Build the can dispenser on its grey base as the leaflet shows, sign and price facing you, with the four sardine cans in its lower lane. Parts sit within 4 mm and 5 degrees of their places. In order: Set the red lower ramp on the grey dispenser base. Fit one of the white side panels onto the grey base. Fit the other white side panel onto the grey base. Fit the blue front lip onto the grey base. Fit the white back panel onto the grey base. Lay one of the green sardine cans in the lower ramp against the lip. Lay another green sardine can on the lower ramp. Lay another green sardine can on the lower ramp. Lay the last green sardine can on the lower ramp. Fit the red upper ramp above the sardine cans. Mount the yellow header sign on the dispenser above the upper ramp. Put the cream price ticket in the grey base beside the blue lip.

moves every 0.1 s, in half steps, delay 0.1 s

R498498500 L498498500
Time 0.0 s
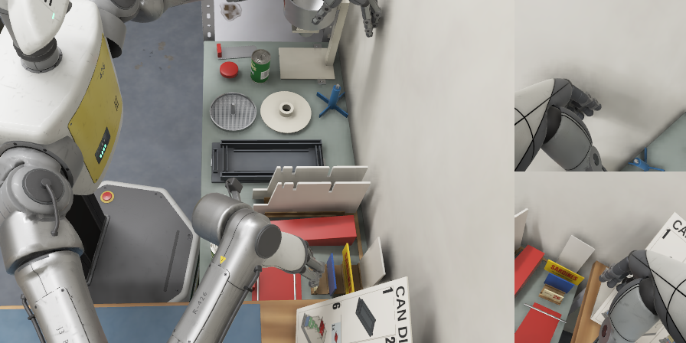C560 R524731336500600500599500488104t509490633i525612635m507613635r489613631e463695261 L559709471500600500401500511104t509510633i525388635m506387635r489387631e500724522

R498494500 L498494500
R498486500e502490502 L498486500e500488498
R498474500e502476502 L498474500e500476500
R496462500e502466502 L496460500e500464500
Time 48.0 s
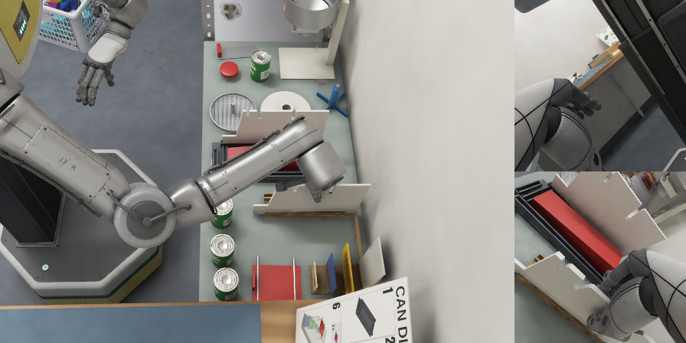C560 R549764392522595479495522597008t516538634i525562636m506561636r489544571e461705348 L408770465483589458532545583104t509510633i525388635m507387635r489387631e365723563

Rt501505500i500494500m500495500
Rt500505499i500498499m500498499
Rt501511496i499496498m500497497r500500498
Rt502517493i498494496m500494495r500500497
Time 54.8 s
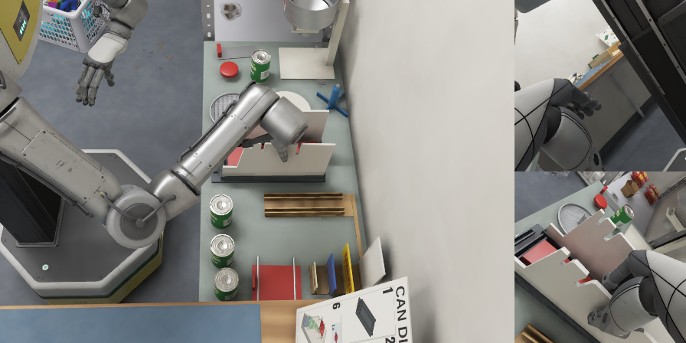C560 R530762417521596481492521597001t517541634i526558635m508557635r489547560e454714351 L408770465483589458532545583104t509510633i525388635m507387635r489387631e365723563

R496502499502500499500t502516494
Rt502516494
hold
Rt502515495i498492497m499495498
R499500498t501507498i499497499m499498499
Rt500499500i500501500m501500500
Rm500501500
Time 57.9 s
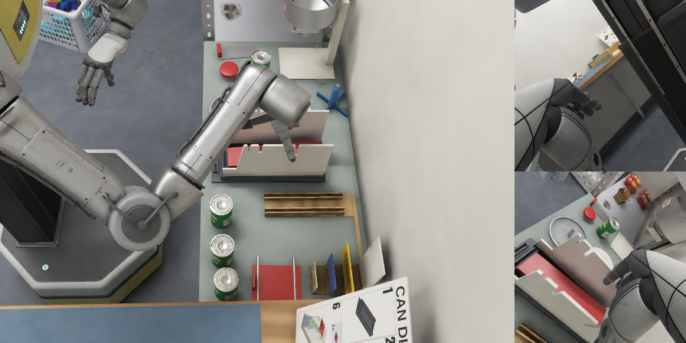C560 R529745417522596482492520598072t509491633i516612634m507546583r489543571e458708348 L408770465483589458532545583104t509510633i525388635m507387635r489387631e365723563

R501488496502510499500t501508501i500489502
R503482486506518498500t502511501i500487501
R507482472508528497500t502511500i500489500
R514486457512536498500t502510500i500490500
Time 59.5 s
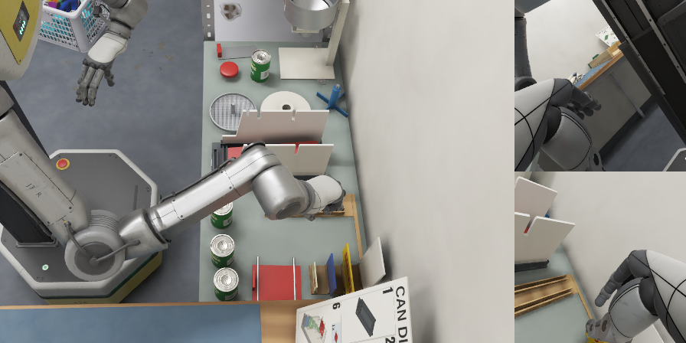C560 R548751373513599494583492556010t515531634i517567635m507547580r489543571e439720340 L408770465483589458532545583104t509510633i525388635m507387635r489387631e365723563

R532536431509544497500i499502501m500499500
R531538433509544495500t500502501m500500501r500500501
R529542438509542495500t500501500i500500499
R525540446507540495500t500503500i500501500
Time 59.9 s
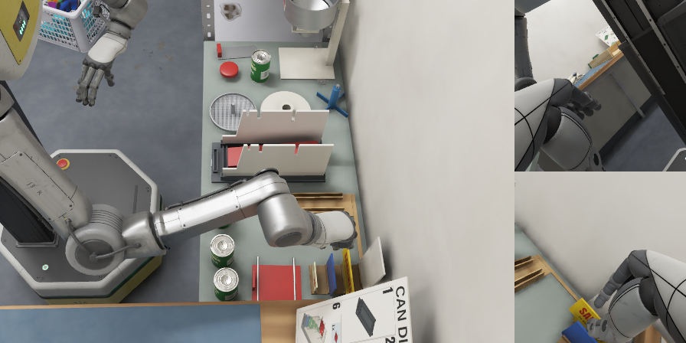C560 R555758358514599498596487527008t515532634i517565636m507547580r489543572e439723344 L408770465483589458532545583104t509510633i525388635m507387635r489387631e365723563

R518534462507536495500
R511528479505526496500
R504524492501514497500
R500518500
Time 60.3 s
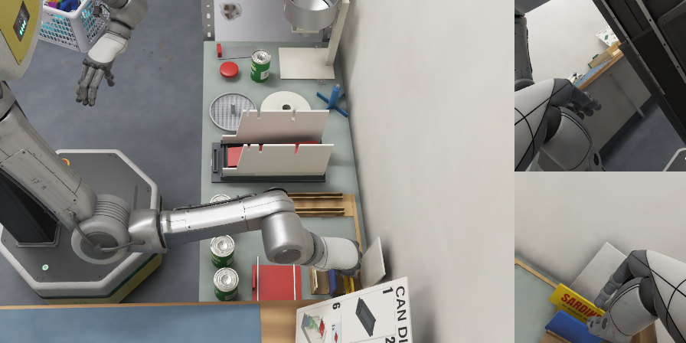C560 R559766349516599501599484501006t516534634i517566636m507547580r489543572e440725350 L408770465483589458532545583104t509510633i525388635m507387635r489387631e365723563

R498510501
hold
hold
hold
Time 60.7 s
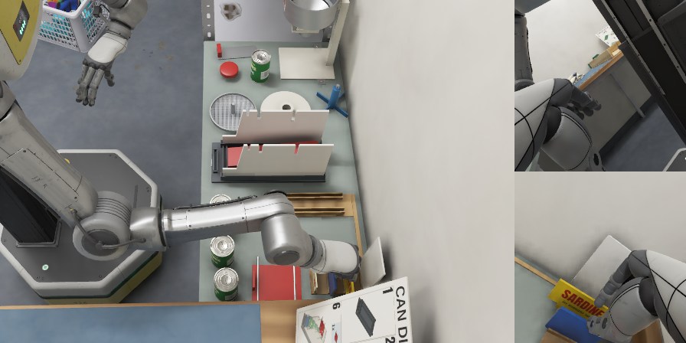C560 R560769349516599500599484499006t516535634i517566636m507547580r489543572e439726351 L408770465483589458532545583104t509510633i525388635m507387635r489387631e365723563

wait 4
R498510501501502502500
R496526501
R496536501
R496536501i500498500
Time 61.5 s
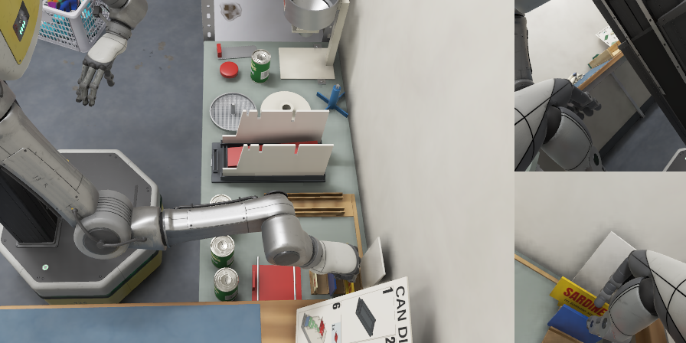C560 R560772349515599500599485499006t516535634i517566636m507547580r489543572e440726352 L408770465483589458532545583104t509510633i525388635m507387635r489387631e365723563

R496530499t501504500i501495500
R496522499
R498510501500500500500i501495500
Rt500503500i500495500
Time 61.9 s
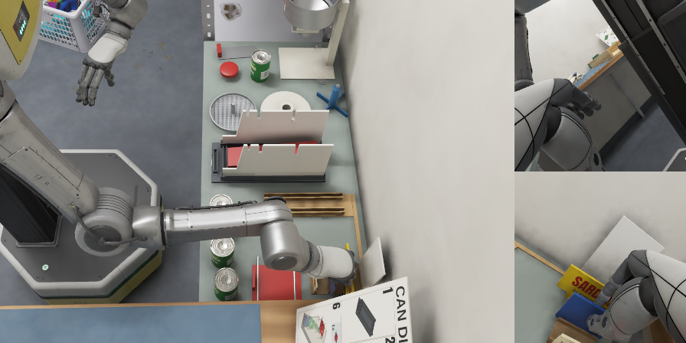C560 R559778349515599500599485499001t516537634i518562636m507547580r489543572e440727354 L408770465483589458532545583104t509510633i525388635m507387635r489387631e365723563

Rt500503500i500495500
Rt500503501i500495500
hold
Rt500504499i501494498m500500499r500500499
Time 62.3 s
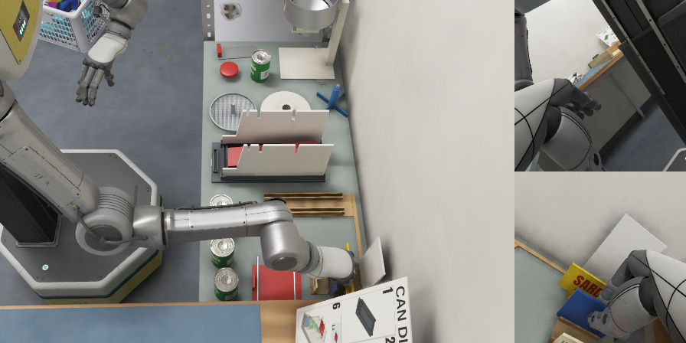C560 R559779349515599500599485499000t517540634i518558636m507547580r489543572e440727354 L408770465483589458532545583104t509510633i525388635m507387635r489387631e365723563

Rt501511496i502490496m500500496r500500497
Rt502516493i502488495
R498496501t502518493i502491496m500500497r500500497
R498482501t502516494m500500497r500500497
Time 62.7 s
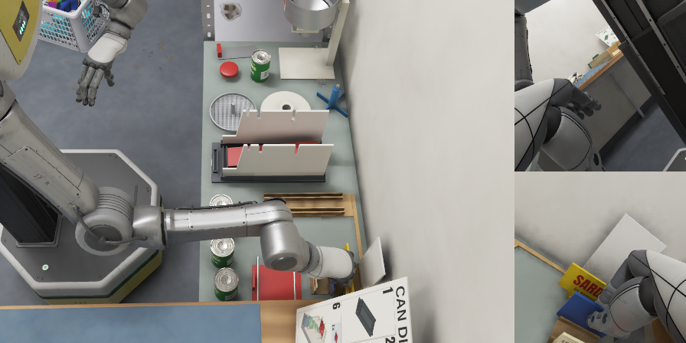C560 R559779349515599500599485499000t516538635i518553635m507547577r489543569e440727354 L408770465483589458532545583104t509510633i525388635m507387635r489387631e365723563

R497466499t502516495i501493497m500500497r500500497
R492448503t502516495m500500497r500500497
R479436508498502501500t502516495m500500497r500501497
R454424521
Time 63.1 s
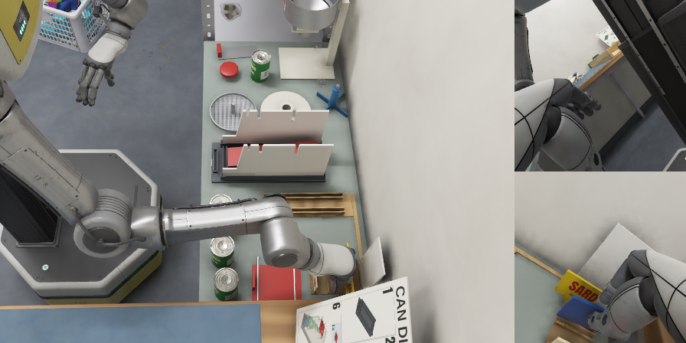C560 R559773349515599500599485499000t516538635i518552635m507547574r489543566e439727353 L408770465483589458532545583104t509510633i525388635m507387635r489387631e365723563

R430418536498502501500m500500497r500501497
R412420549498502501500
R404428558497504503500m500500497r500501497
R401440566
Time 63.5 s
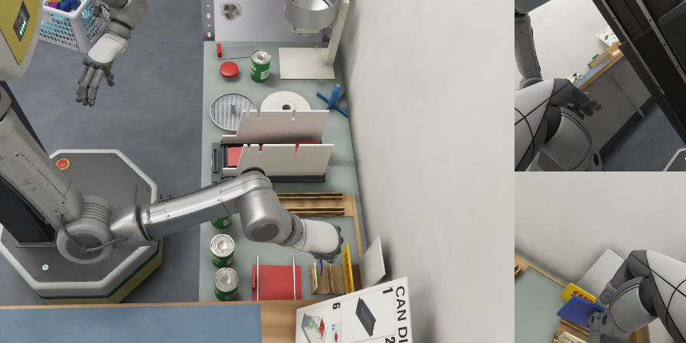C560 R546757356516599498599484497000t516538635i518552635m507547570r489545562e429732351 L408770465483589458532545583104t509510633i525388635m507387635r489387631e365723563

R399448573499502503500t503517494i501494497m500501498r500501499
R399456579499502503500
R401464585497502503500
R405472590
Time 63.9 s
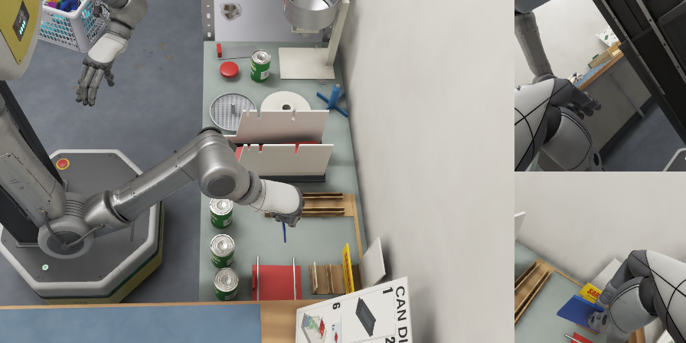C560 R526746371515599496599485495000t516538634i518553635m507548568r489546561e417739357 L408770465483589458532545583104t509510633i525388635m507387635r489387631e365723563

R409480595497500503500
R414490602e467514531
R420502608498498501500e476506509
R432518612498496501500e481504507
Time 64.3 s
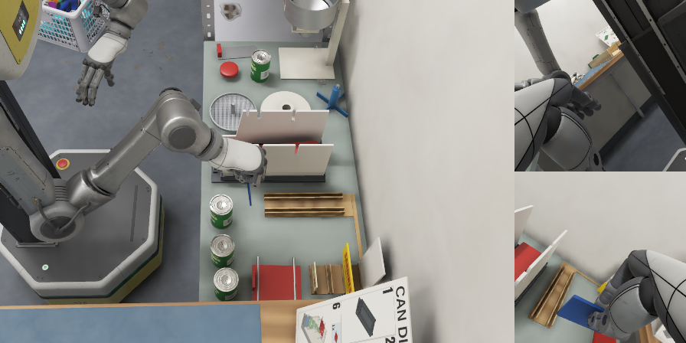C560 R507741390514599494599485495000t516538634i518553635m507548568r489546561e408743366 L408770465483589458532545583104t509510633i525388635m507387635r489387631e365723563

R444534614498496501500e494502507
R460554612498494501500e497502514
R474572603498494501500e504500505
R485586582500494500500e501500502
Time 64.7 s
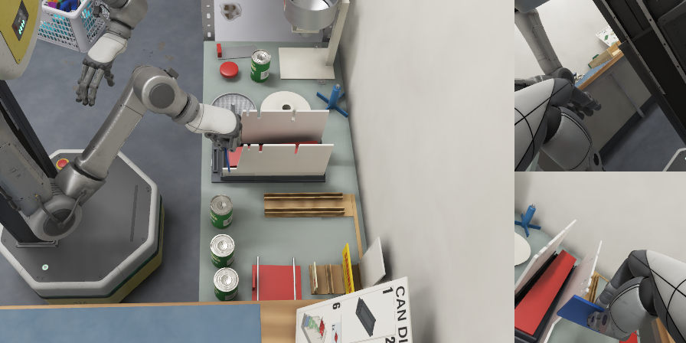C560 R496747413515598492599484497000t516538634i518553635m507548568r489546561e406744367 L408770465483589458532545583104t509510633i525388635m507387635r489387631e365723563

R494588553e492502503
R499574526e486504503
R498554511e489502498
R499540503500498500500e490502495
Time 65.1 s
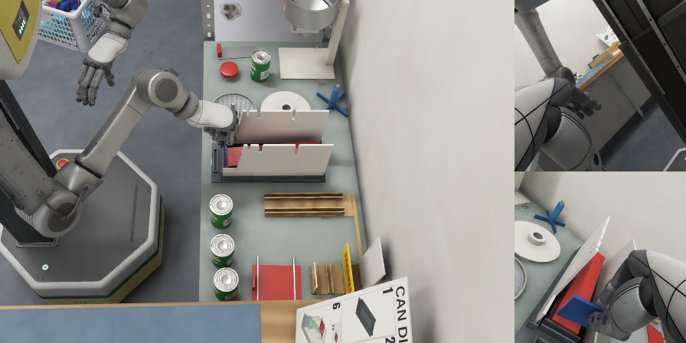C560 R494764426516598491599484500000t516538634i518553635m507548568r489546561e405744368 L408770465483589458532545583104t509510633i525388635m507387635r489387631e365723563

R497530499e492500496
R499516498
R499506498t504517494i501495498r500501499
hold
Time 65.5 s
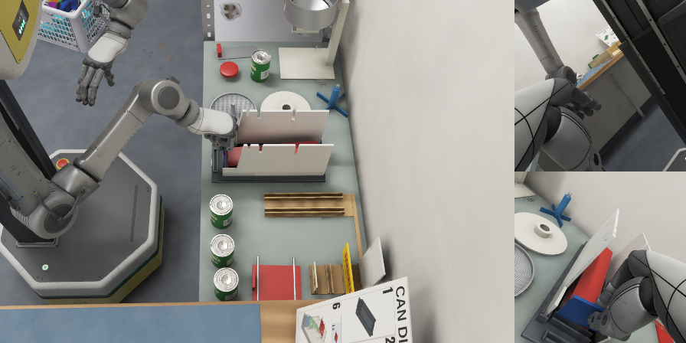C560 R494771426516598491599484500000t516538634i518553635m507548568r489546561e403744367 L408770465483589458532545583104t509510633i525388635m507387635r489387631e365723563

hold
R497498499t505517494
hold
Rt505517494
Rt505517494
Rt505517494i501494497
Rt505517494i501494497
Rt505517494i501494497
Rt505517494i501494497
R501500497501506504500t505517494i501494497e511500502
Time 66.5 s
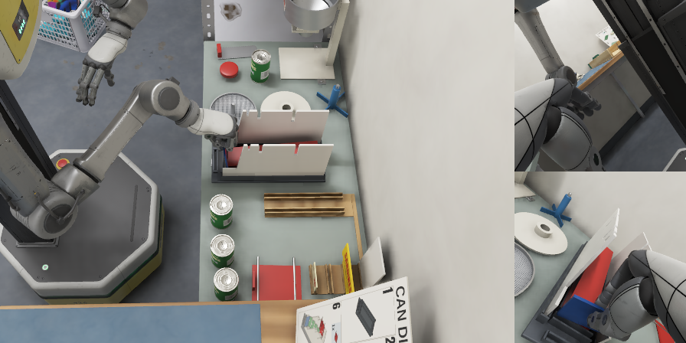C560 R494771426516598491599484501000t517538634i519553635m507548568r489547560e403744367 L408770465483589458532545583104t509510633i525388635m507387635r489387631e365723563

R505504496503516514500t505517494i501494497e531496510
R506508498504518516500t505517494i501494497e535496513
R502508499t505518494i501494497e520496508
R497508499501504502500t505517494i501495497
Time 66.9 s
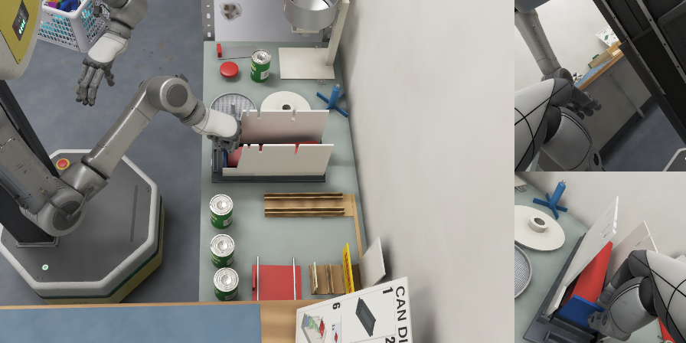C560 R495773426507599492599492491000t517538634i518553635m507548568r489547560e407744369 L408770465483589458532545583104t509510633i525388635m507387635r489387631e365723563

R497508499t505517494
R498506501t505517494
R499504504t505517494
R499502503503500501500t505517494
